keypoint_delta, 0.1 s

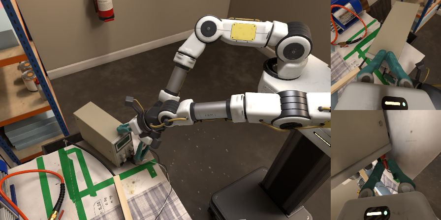R -96 797 515, -46 68 -57, 44 73 52, 7. L -142 652 531, -81 56 16, 39 33 86, 0. Camera 823, 0 73 69, 100 0 0

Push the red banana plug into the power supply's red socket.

R495501502502505506495495499 L500508500502502499501502499
